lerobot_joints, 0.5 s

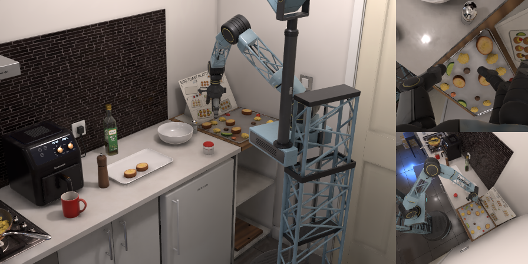R joints -32 46 -33 100 34 44 5, 737 96 139, 0 0 -100, 92 -40 0, 73, tips 0 -49 176, 30 124 157, 0 47 178, -30 115 165. Torso joints 656. Camera -1778 1578 1354, 80 -43 -42, -48 -88 0
{"j1.pos": -32.1, "j2.pos": 45.7, "j3.pos": -33.4, "j4.pos": 100.3, "j5.pos": 34.4, "j6.pos": 44.4, "j7.pos": 4.8, "grip.pos": 48, "thumb_x.pos": 0.0, "thumb_y.pos": -48.8, "thumb_z.pos": 175.7, "index_x.pos": 30.3, "index_y.pos": 124.5, "index_z.pos": 157.2, "middle_x.pos": 0.0, "middle_y.pos": 47.1, "middle_z.pos": 177.9, "ring_x.pos": -30.3, "ring_y.pos": 115.3, "ring_z.pos": 164.9, "t1.pos": 656.4}

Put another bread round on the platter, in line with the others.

{"j1.pos": -21.5, "j2.pos": 51.7, "j3.pos": -32.7, "j4.pos": 94.4, "j5.pos": 36.9, "j6.pos": 44.5, "j7.pos": 3.2, "grip.pos": 48, "thumb_x.pos": 0.0, "thumb_y.pos": -48.7, "thumb_z.pos": 175.5, "index_x.pos": 30.3, "index_y.pos": 123.7, "index_z.pos": 157.5, "middle_x.pos": 0.0, "middle_y.pos": 47.1, "middle_z.pos": 177.9, "ring_x.pos": -30.3, "ring_y.pos": 121.7, "ring_z.pos": 159.8, "t1.pos": 656.1}
